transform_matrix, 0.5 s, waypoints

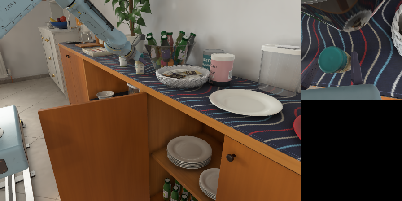R 750 206 453, 80 15 -58, 19 -98 1, 72. Base. Camera 215 -663 676, 51 77 -39, 83 -56 -2
matrix: 0.573 0.187 0.798 0.750 0.116 -0.982 0.147 0.206 0.811 0.008 -0.585 0.453; gripper: 0.072
base: 0.000 0.000 0.000

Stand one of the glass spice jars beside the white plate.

matrix: 0.579 0.188 0.793 0.752 0.114 -0.982 0.150 0.209 0.807 0.003 -0.590 0.449; gripper: 0.032
